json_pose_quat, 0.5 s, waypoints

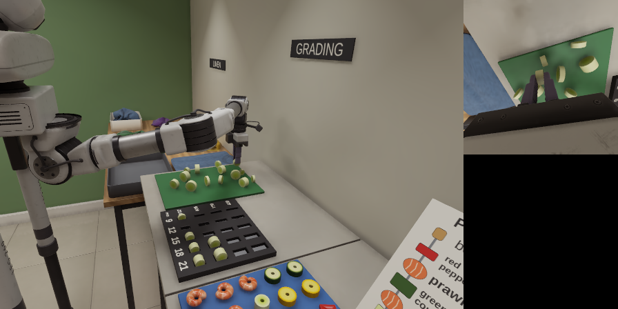R 812 179 75, 0 0 -100, -4 -100 0, 14. Base. Camera 408 -770 492, 35 87 -36, 93 -36 3
{"arm": {"position": [0.812, 0.179, 0.075], "rotation": [0.001, 1.000, -0.020, 0.000], "gripper": 0.014}, "base": [0.000, 0.000, 0.000]}

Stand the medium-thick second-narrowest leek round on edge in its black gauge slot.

{"arm": {"position": [0.710, 0.019, 0.097], "rotation": [0.000, 1.000, -0.009, 0.001], "gripper": 0.011}}
